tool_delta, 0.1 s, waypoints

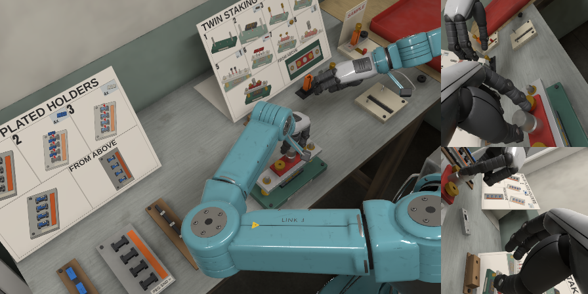R 251 835 794, -47 84 27, -87 -38 -31, 33, tips 15 23 124, 24 71 125, 6 71 125. L 155 865 632, 0 100 0, -57 0 -82, 5, tips 1 -31 125, 29 -56 126, 7 -45 69. Base. Camera 1006, -2 81 59, 100 2 0

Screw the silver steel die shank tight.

R500500500t500500500i501500500m499501500 L500500500500500500505t501504499i499495499m500500499 B500500499
